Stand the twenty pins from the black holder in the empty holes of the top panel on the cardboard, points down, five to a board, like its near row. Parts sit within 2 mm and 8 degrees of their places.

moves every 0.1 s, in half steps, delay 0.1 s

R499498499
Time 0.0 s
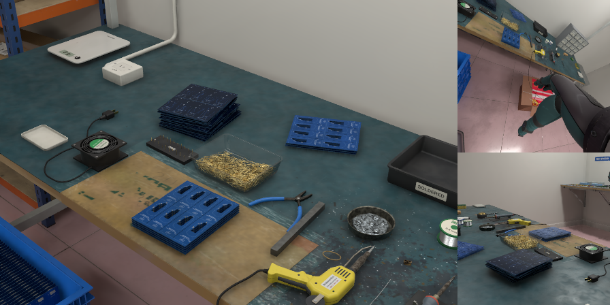C531 R385634401500600500589500545096t515488623i521606624m504606625r487607622l472604602e323508409

B502498501
B507493505
R499500499 B514487510
B522480515
B529473520
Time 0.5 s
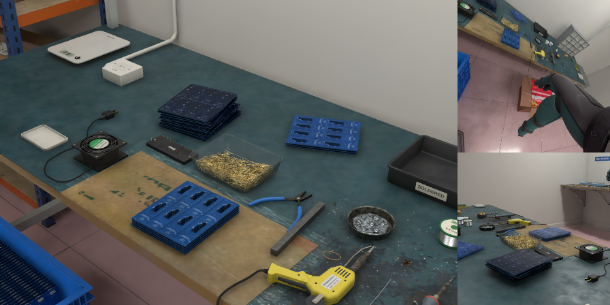C531 R391634402500600500588500547096t515488623i521606624m504606625r487607622l472604602e329508409

B535468524
B540463528
B544459530
B548456533
B551454535
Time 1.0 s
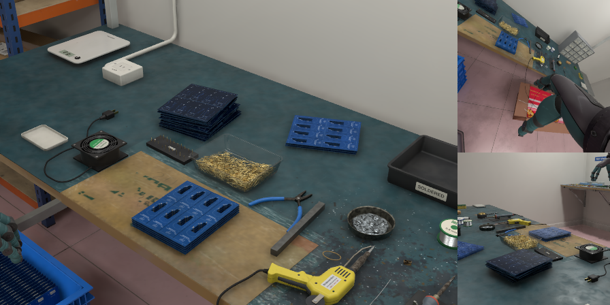C531 R422634408500600500582500557096t515488623i521606624m504606625r487607622l472604602e356508408

B553453537
B553452537
B553452536
B551453535
B549456534
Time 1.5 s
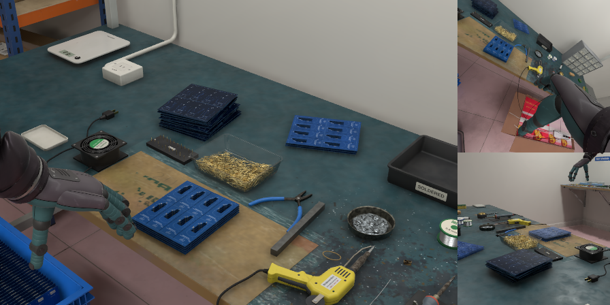C531 R454634419500600500575500567096t515488623i521606624m504606625r487607622l472604602e391508411

B545459532
B541463528
B535467524
B529473520
B522479516
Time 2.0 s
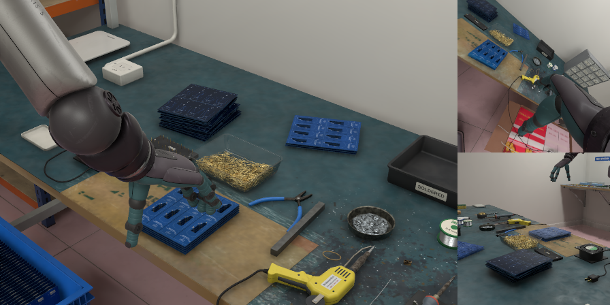C531 R478634430500600500568500574096t515488623i521606624m504606625r487607622l472604602e416508416

B516485512
B508492506
B506498502
B513501500
B527500500
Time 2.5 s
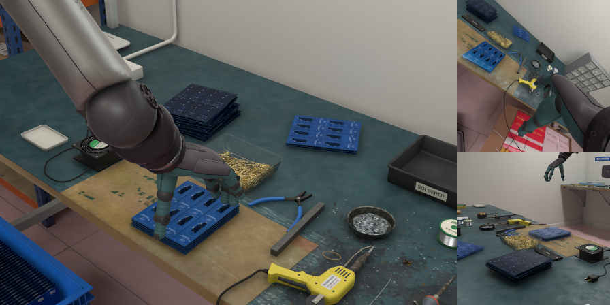C531 R483634434500600500566500575096t515488623i521606624m504606625r487607622l472604602e422508419

B542500499
B553499499
B558500499
B559500500
B555500500
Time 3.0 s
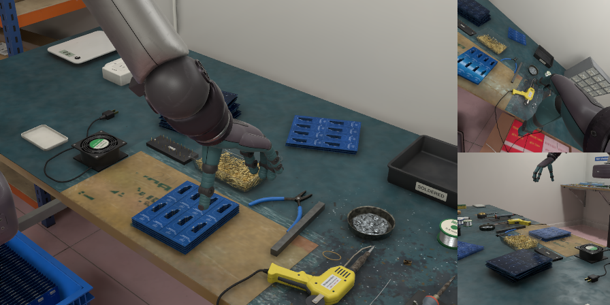C531 R501634454500600500566500575096t515488623i521606624m504606625r487607622l472604602e440508438

B548500500
B537500499
B524500500
hold
hold
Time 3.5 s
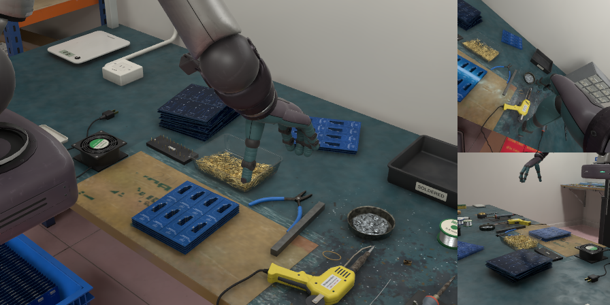C531 R513634467500600500566500575096t515488623i521606624m504606625r487607622l472604602e451508451

hold
hold
hold
hold
hold
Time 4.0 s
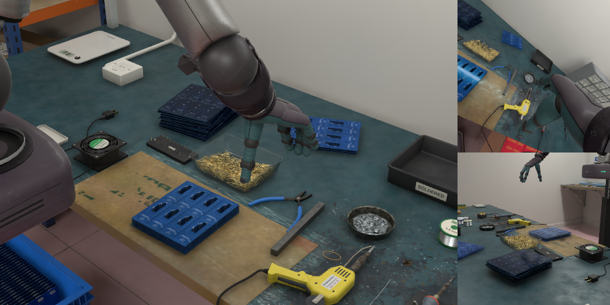C531 R512634466500600500566500575096t515488623i521606624m504606625r487607622l472604602e451508451

hold
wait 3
R499498498e491504499
Re486506497
hold
Re481510495
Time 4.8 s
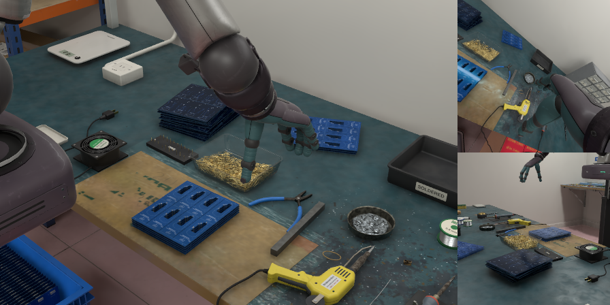C531 R512634466500600500566500575096t515488623i521606624m504606625r487607622l472604602e449509450

Re479512495
Re474516493
Re472516494
Re470518494
R498498501e467522493
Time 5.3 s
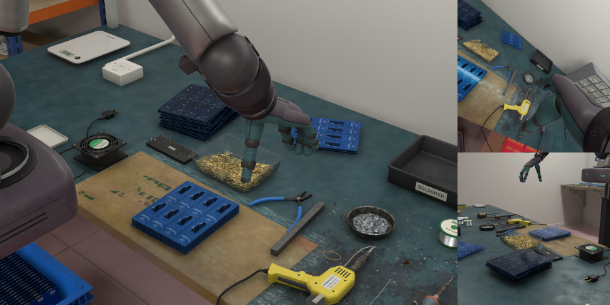C531 R512634466500600500566500575096t515488623i521606624m504606625r487607622l472604602e444512449

Re465524492
Re464528490
Re464530490
Re462532489
Re462536489
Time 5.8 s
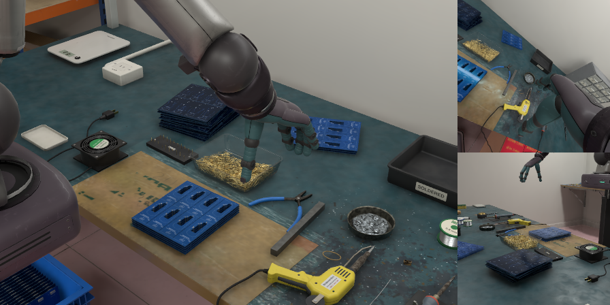C531 R512634467500600500566500575096t515488623i521606624m504606625r487607622l472604602e437518447

Re461538487
Re461540487
Re462542485
R499498498e462544485
Re464544484
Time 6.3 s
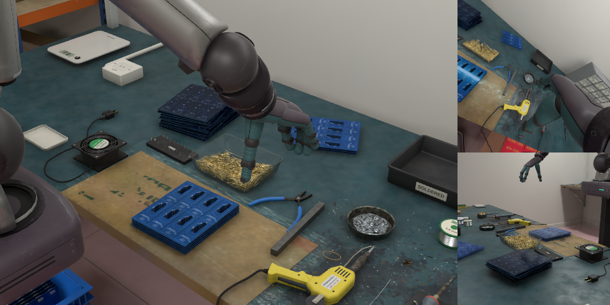C531 R512634467500600500566500575096t515488623i521606624m504606625r487607622l472604602e428527444

Re466544485
Re468544484
Re470546484
Re470548484
Re472550483
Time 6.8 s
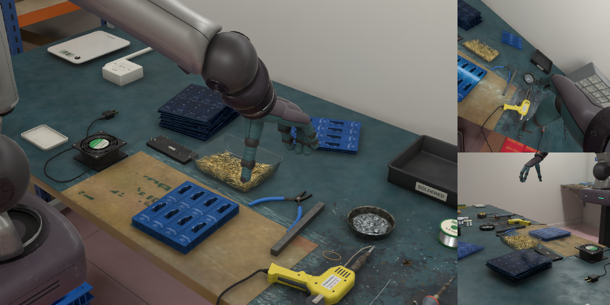C531 R512634466500600500566500575096t515488623i521606624m504606625r487607622l472604602e421537441

Re473550485
Re475550484
Re477550485
Re478550487
Re480550488
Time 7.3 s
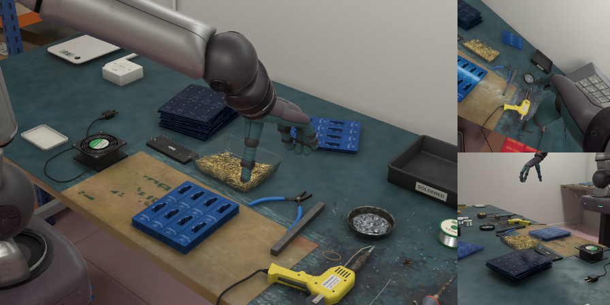C531 R512634467500600500566500575096t515488623i521606624m504606625r487607622l472604602e416548437

Re482550488
Re482550488
Re485552489
Re486552491
Re488552492
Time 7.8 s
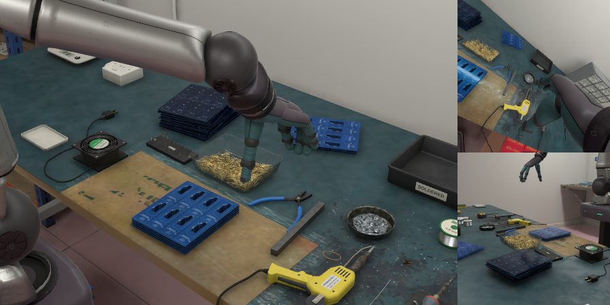C531 R512634466500600500566500575096t515488623i521606624m504606625r487607622l472604602e412559435

Re488552492
Re491552493
Re492552495
Re494546496
Re495540498
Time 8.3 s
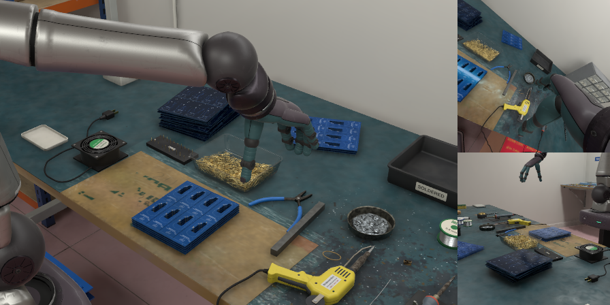C531 R512634466500600500566500575096t515488623i521606624m504606625r487607622l472604602e410570433

Re497534497
R499502498e497532499
Re497528499
Re499526498
hold
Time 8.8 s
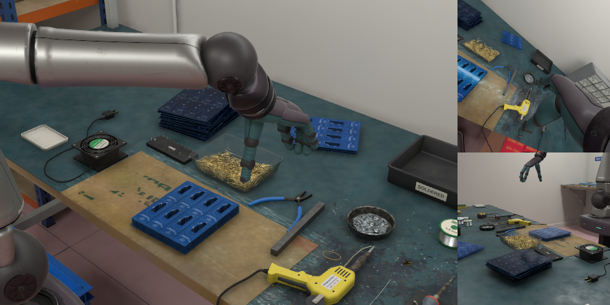C531 R512634466500600500566500575096t515488623i521606624m504606625r487607622l472604602e409577433

Re500518500
hold
hold
Re500508500
hold
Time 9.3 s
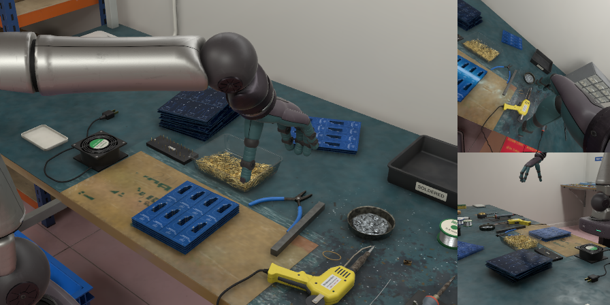C531 R512634466500600500566500575096t515488623i521606624m504606625r487607622l472604602e409580433

hold
hold
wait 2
Ri499500500m500491500r500498500
Ri497500500m500470494r500475500l501490505
Ri495500500m501447474r501445484l504460505
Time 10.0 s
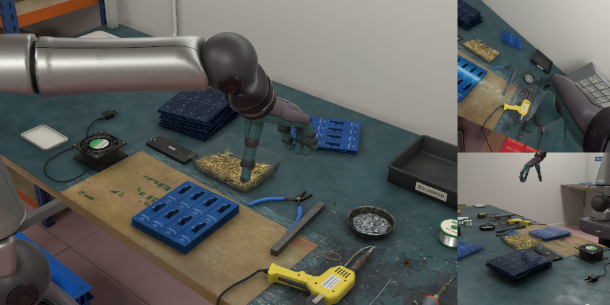C531 R512634466500600500566500575096t515488623i520606624m504594625r487599622l472602603e409580433

Ri495500500m502450453r502441459l507438483
Rm502471457r502463446l506449456
Rr501488463l503476456
Rl500498474
Rr501500496l500500494
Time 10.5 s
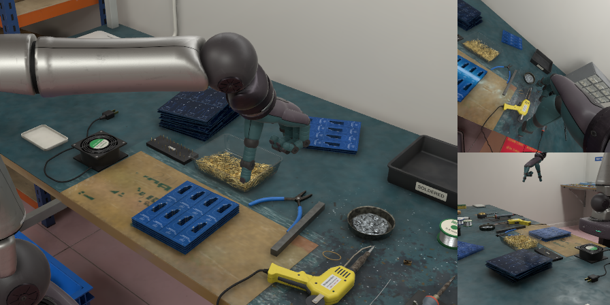C531 R512634466500600500566500575072t515488623i515605624m506544575r489540569l479538565e409580433

Rl501500498
R498502501t500504501i500492501l501500498
R491510516499500498500t500512501i500483498
R481520535497502497500t500512501i500484496
R471530554495502493500t500512499i500485487
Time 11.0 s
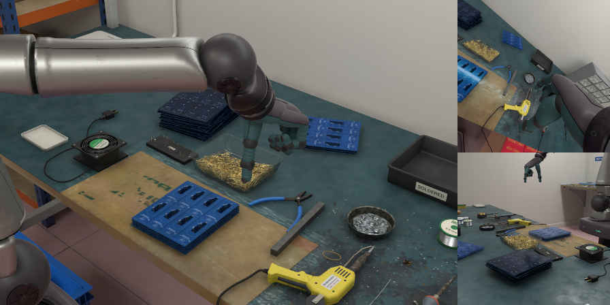C531 R511636469501600499566500575053t515498624i515589622m506544575r491540566l479539560e408580432

R465534560493504494500t500510493i501487485
R466536562495504491500t500512486i501489489e477502490
R469532559495504493500t500511484i501490495e479502506
R471528554495502493500t501511488i502490499e477502519
R474526549496502495500t501512495i501488500e478502528
